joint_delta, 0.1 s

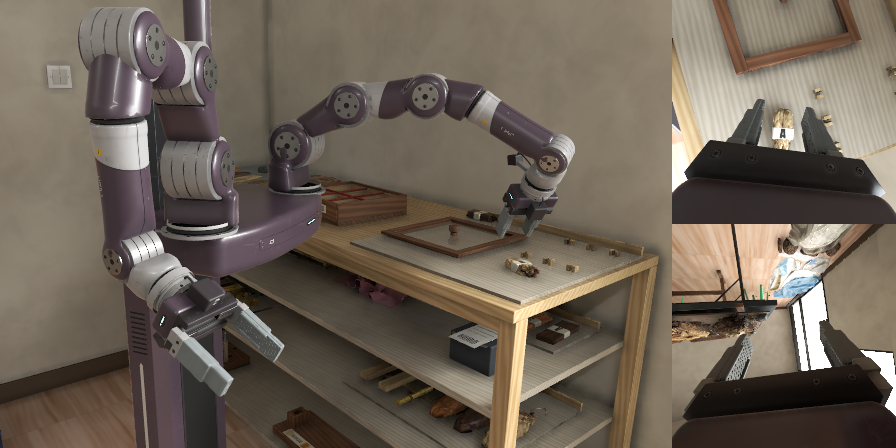R joints 79 16 49 119 -69 -62 -6, 295 -431 922, 86 -12 -50, 13 99 -2, 94. L joints 4 56 14 50 151 -81 131, 533 326 940, -32 46 -82, 83 56 -1, 53. Torso joints 696. Base. Camera 651 -1016 1277, -37 90 -25, 92 38 1

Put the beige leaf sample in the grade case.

R501500500500499499500500 L483600446403513433512500 B500500500
